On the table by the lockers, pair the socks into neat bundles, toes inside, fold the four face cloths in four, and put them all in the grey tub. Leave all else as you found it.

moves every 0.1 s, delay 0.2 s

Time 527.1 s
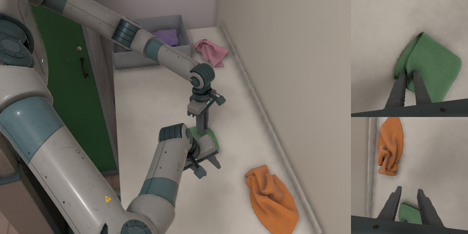C547 R524723402541588526414546480040e472640307 L522753466505600492442497419018e451674521

L499499500500500500491
L499499501500500499491
L499499501500500499495
hold
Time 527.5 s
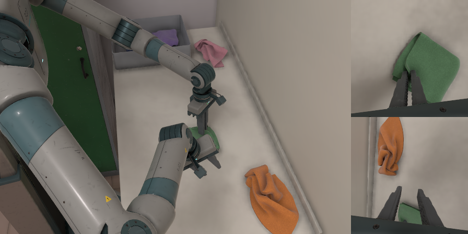C547 R524723402541588526414546480040e472640307 L522753466505600492442496419008e451674521

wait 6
L499495500
L500490500
L501485499
L501482499
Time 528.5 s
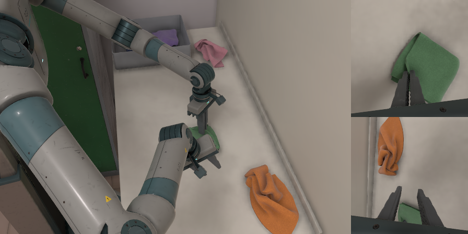C547 R524723402541588526414546480040e472640307 L522752466505600492442497419004e451674521

L501482499e507491502
L500485500
L499490500
hold
